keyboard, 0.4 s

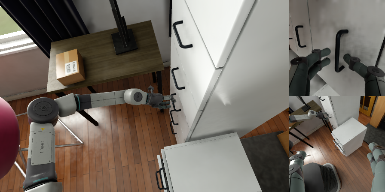R -17 417 -398, 14 67 73, 91 20 -36, 126, tips 0 -75 146, 12 74 147, -12 74 147. L 39 886 394, 74 66 12, 65 -75 11, 26, tips 0 23 145, 12 -21 147, -12 -21 147. Camera 1039, -11 89 44, 99 12 0

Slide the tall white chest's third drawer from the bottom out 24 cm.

L> d13 f12 w4 x16 thumb 0 -7 0 index 0 7 0 middle 0 7 0
